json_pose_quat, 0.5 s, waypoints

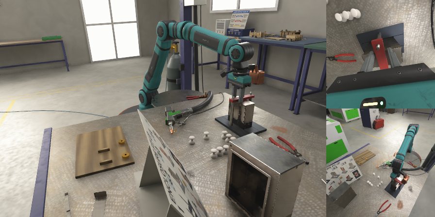R 850 287 156, 0 0 -100, -99 -12 0, 38. Camera 1716 -324 562, -88 24 -40, 28 96 -5
{"arm": {"position": [0.850, 0.287, 0.156], "rotation": [0.001, -0.747, 0.664, -0.001], "gripper": 0.038}}

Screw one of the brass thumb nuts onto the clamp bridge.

{"arm": {"position": [0.850, 0.265, 0.211], "rotation": [0.000, -0.750, 0.661, -0.001], "gripper": 0.052}}
